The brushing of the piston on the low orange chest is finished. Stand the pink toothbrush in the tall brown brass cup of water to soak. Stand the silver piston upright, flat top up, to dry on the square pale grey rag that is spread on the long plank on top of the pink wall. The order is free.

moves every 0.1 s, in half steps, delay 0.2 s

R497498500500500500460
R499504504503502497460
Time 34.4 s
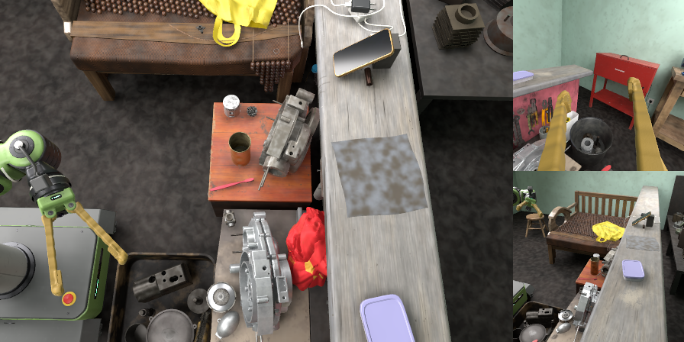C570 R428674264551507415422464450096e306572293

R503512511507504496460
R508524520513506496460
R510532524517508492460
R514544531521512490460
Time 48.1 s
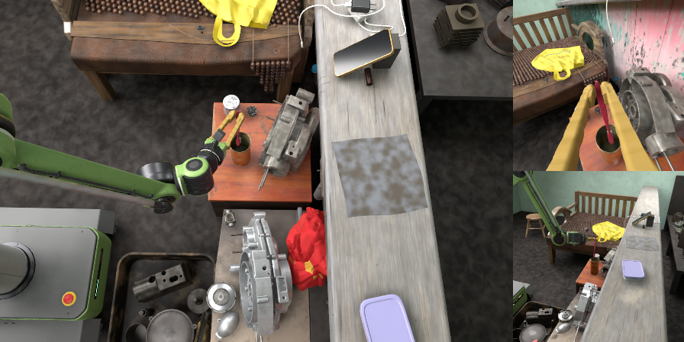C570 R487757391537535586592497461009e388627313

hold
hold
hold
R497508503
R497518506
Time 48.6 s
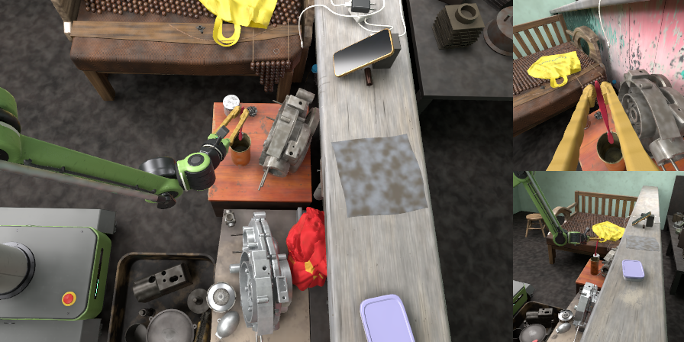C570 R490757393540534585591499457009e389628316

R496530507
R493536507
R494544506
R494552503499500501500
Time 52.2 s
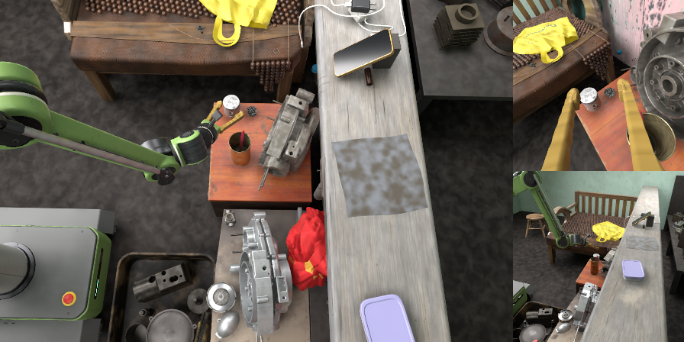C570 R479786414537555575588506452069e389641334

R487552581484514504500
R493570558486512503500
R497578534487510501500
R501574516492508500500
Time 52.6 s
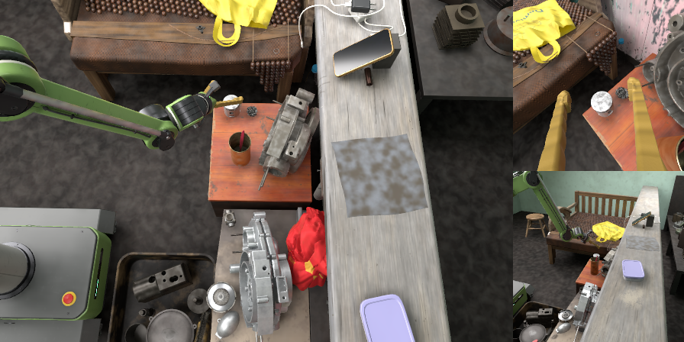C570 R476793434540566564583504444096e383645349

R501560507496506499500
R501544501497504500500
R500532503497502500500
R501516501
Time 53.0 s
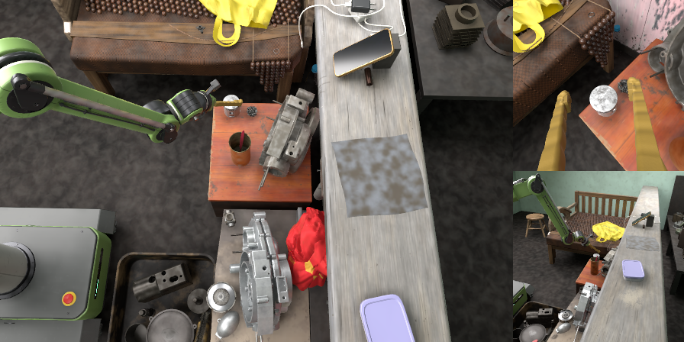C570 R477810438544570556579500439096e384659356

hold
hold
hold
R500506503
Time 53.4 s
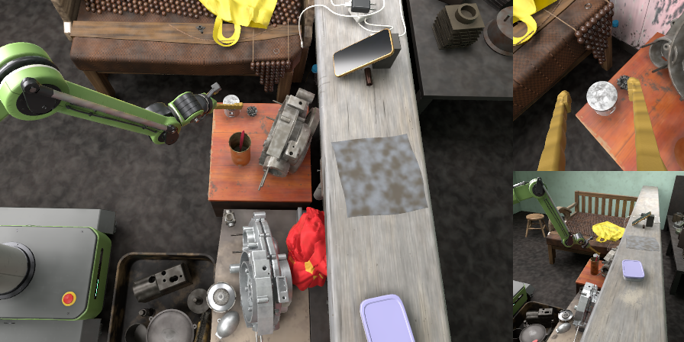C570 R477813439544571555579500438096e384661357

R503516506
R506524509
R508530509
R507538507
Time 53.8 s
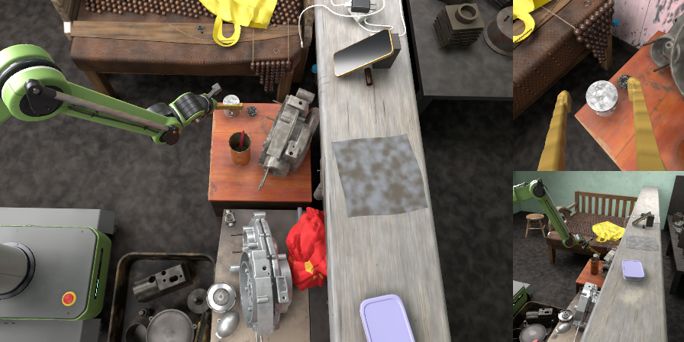C570 R477816440544571555579500438096e385663357

R504542507
R501540504
R500534503
R500524500
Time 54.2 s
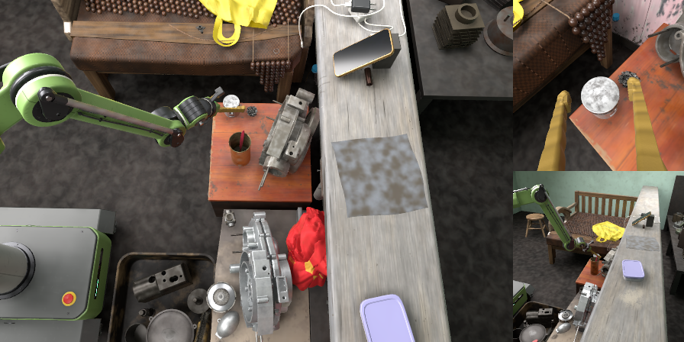C570 R479825441544571556579500438096e386672359

R500518500
hold
hold
R499496501500500500460
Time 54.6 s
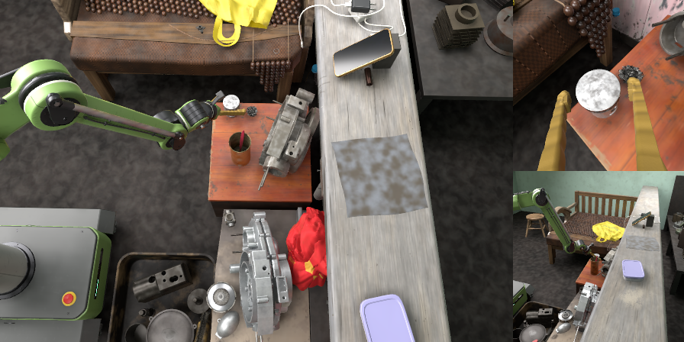C570 R479830441544571556579500438096e387678359

R499498501500500500460
R500498500500500500460
R500498500500500500460
R500498500500500500460
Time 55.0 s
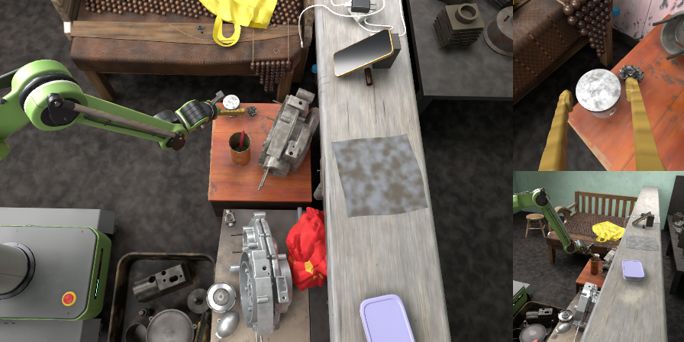C570 R479830441544571556579500438081e387678359

R499498499500500500460
R499498499500500500490
R500498500500500500490
R499498501500500500490
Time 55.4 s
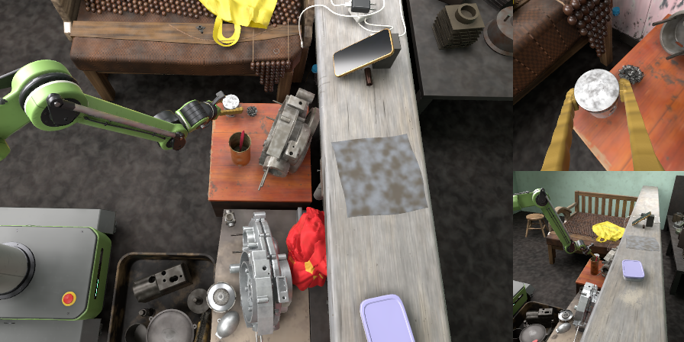C570 R479830441544571556579500438067e387678359

hold
hold
hold
R500482500
R500462500
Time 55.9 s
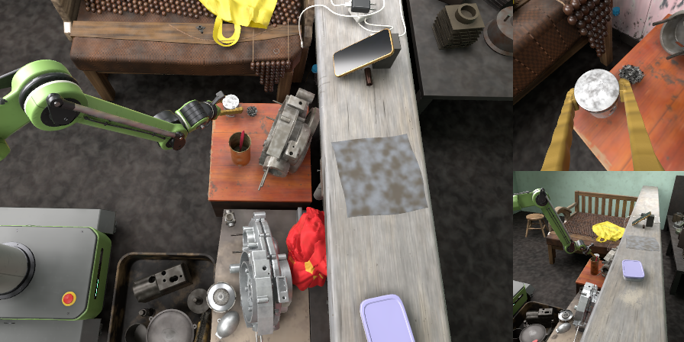C570 R479830441544571556579500438066e387678359

R500442500
R501428499
R501412496501502499500
R503398494501504499500
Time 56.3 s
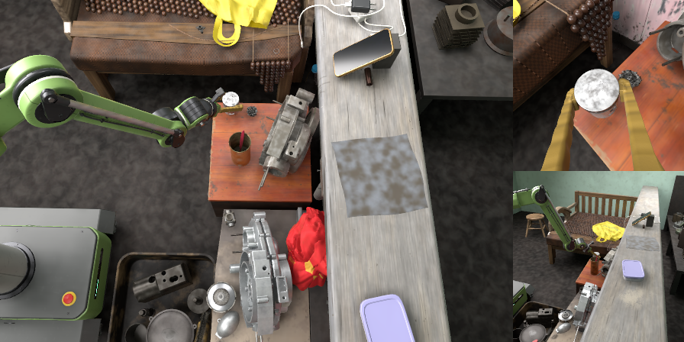C570 R479823441543571555579500438066e386672359

R507388493501506499500
R509386492500506500500
R511390489500506500500
R514388486500506497500
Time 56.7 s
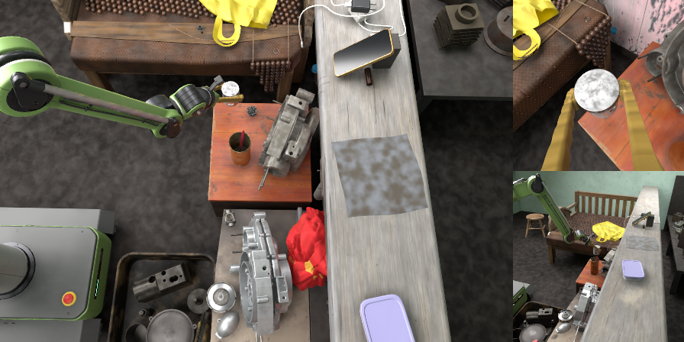C570 R480800440545571554577500436066e381649355

R516388482501508499500
R517390480501508499500
R520392477501508499500
R523392475501508499500
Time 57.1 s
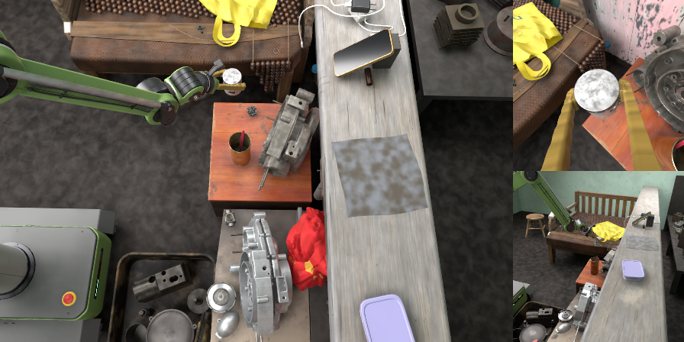C570 R483779437547571552574500433066e376635350

R527392470501508499500
R528396469500508497500
R530398465500508497500
R534400461501508499500
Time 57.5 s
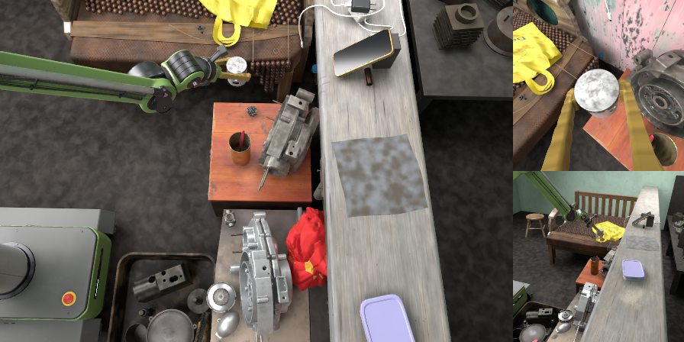C570 R489754430550571549569500428066e368617340

R538404456501508499500
R541406454501506499500
R544410448500506497500
R548414444500508497500
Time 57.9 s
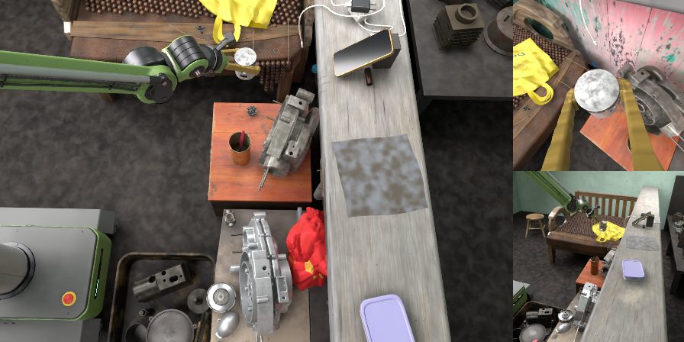C570 R497733422553571546565500424066e363607332

R553420442501508499500
R554426438501508499500
R558430434500508497500
R560436432500508497500
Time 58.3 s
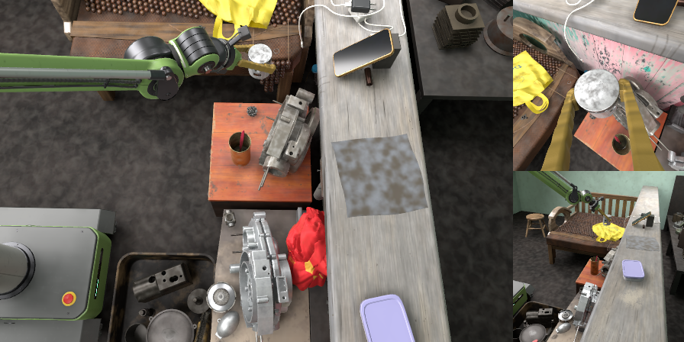C570 R506718411555571544562500422066e361602326

R564444428501508499500
R565452424501508499500
R568458421499508499500
R570466420499508499500
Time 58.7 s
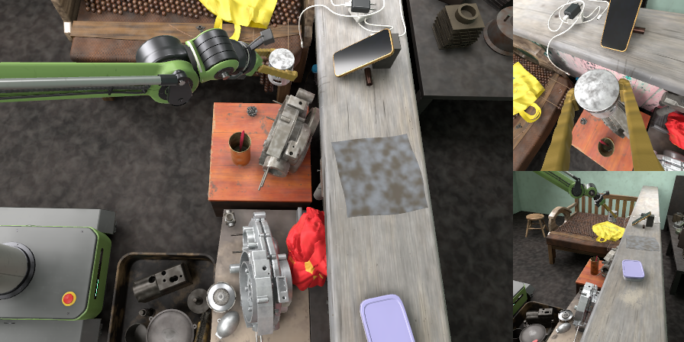C570 R519704396558571541558500418066e362600319

R571472418500508497500
R573478417501508499500
R573486417501508499500
R573494417499508499500
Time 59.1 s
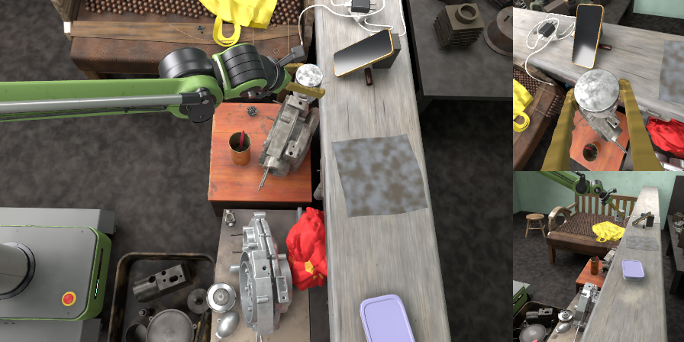C570 R534697379560571538553500415066e367602313

R570498417499508499500
R573504417499508499500
R571510415500508497500
R571516418501508499500
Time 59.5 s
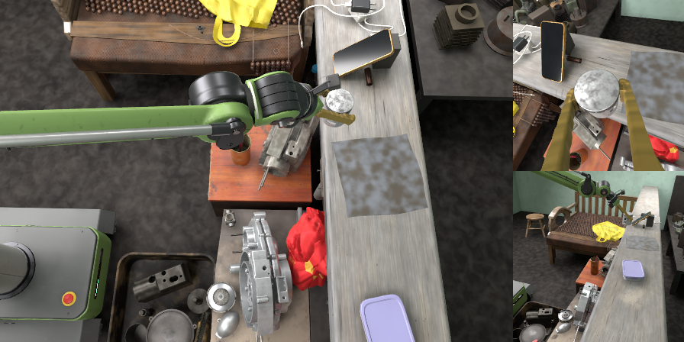C570 R551696361561571534549500413066e375609307

R567518423501506499500
R561520428499504499500
R551518438
R544516448
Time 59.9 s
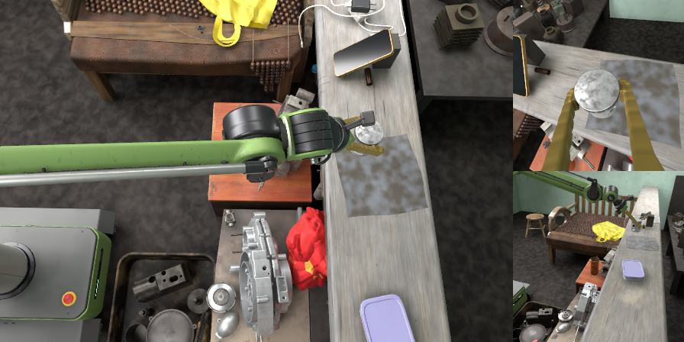C570 R566700343563571532544501410066e386620301

R531510463
R521508473
R510502484
R501498496500502500500
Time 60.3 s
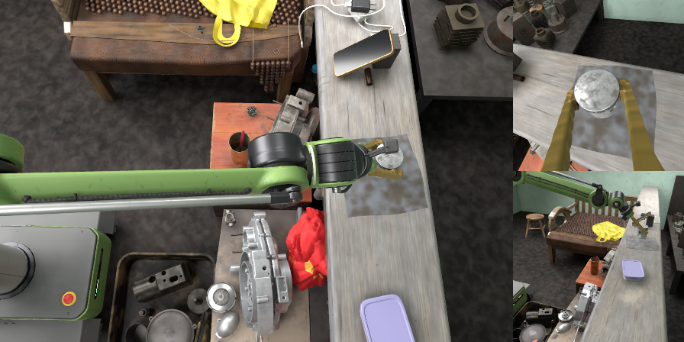C570 R577705331564571531544500410066e394631297

hold
R499496501
hold
R499500501
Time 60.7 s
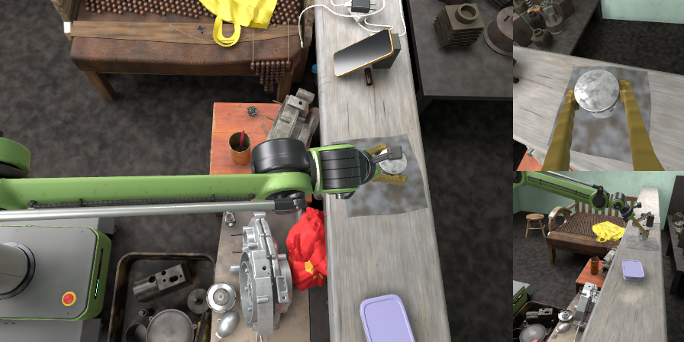C570 R577705330564571530543500410066e394632297

R500504500
R500506500
R497508500
R497508500
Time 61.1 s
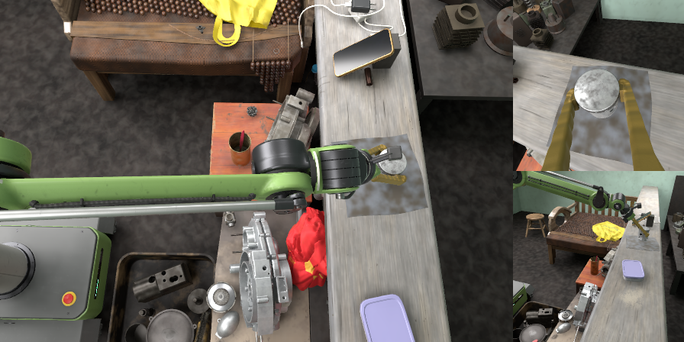C570 R578706330564571530543500410066e395632297

R497508500
R499506499
R500506500
R500506500
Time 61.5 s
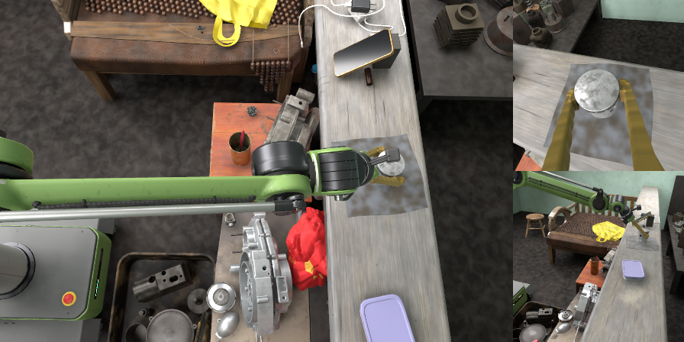C570 R578709330564571530543500410066e395633297

R497506500
R497504500
R497504500
R499506501
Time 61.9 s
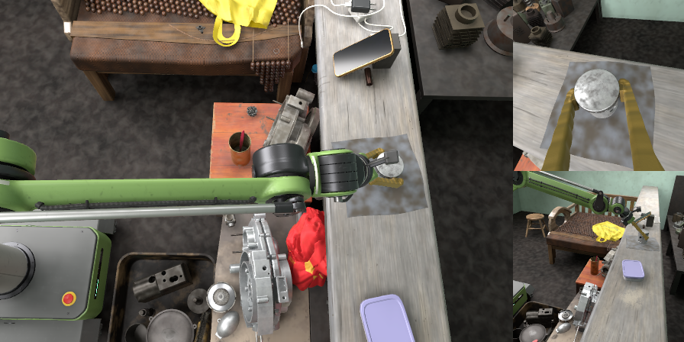C570 R578711330564571530543500410066e395634297

R499504501
R497496500
hold
hold
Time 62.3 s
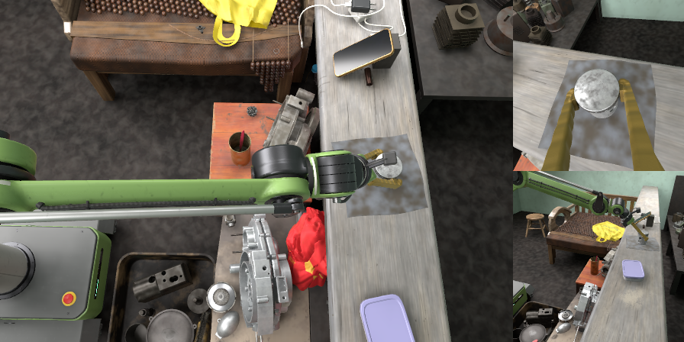C570 R578712330564571530543500410066e395634297

hold
hold
hold
R500498500500500500529
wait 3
R500496500
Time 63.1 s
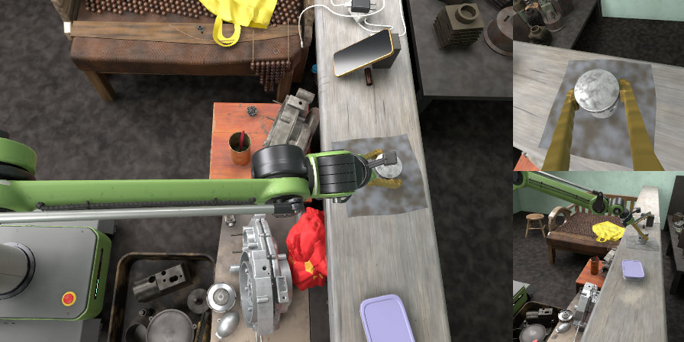C570 R578712330564571530543500410067e395634297

hold
hold
hold
R497494500
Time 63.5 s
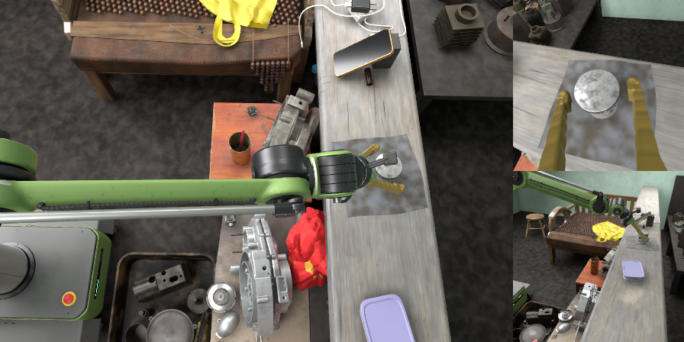C570 R578712330564571530543500410095e396634297

R487484496
R479472490
R469460486
R462452481
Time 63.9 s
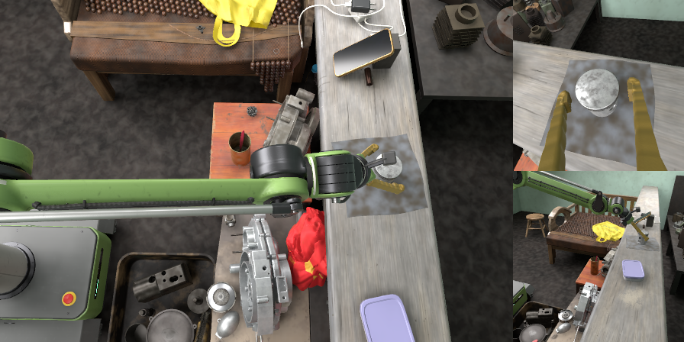C570 R576710330564571530543500410095e395632297

R451436476
R445428473
R442428473
R445432473
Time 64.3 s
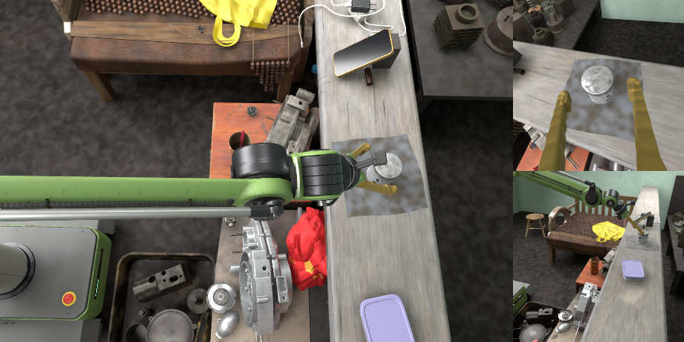C570 R567699325564571530543500410095e387620295

R453440479
R462452484
R470464487
R479472490
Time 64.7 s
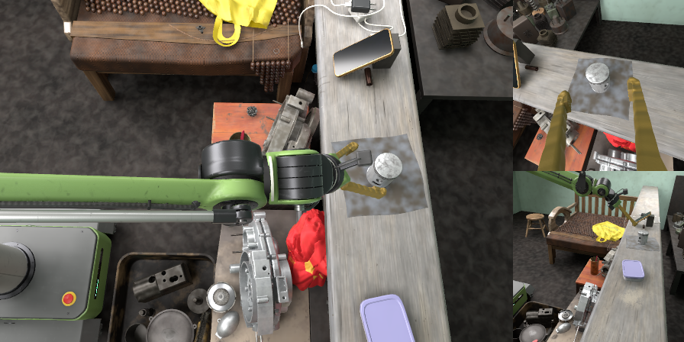C570 R556685320564571530543500410095e373605291

R489486494
R496494499
hold
hold
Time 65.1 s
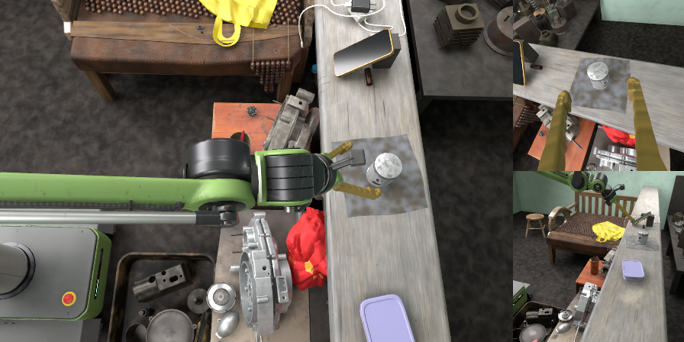C570 R553682318564571530543500410095e370602291

hold
hold
hold
hold
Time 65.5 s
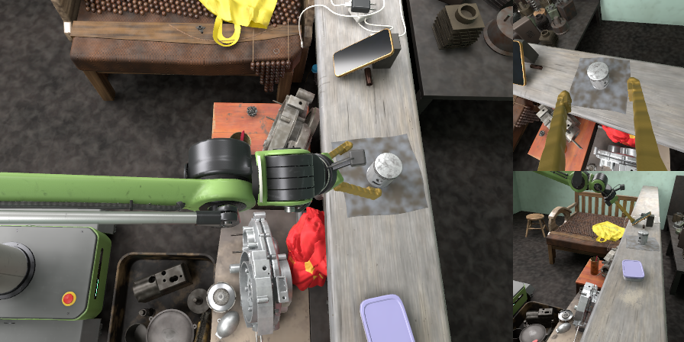C570 R553682318564571530543500410095e371602291

hold
hold
hold
hold
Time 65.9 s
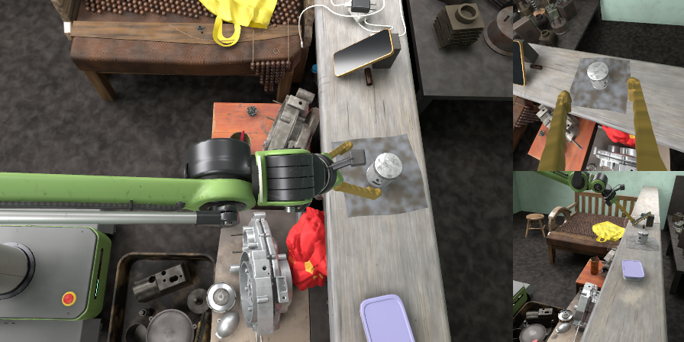C570 R553682318564571530543500410095e371602291

done
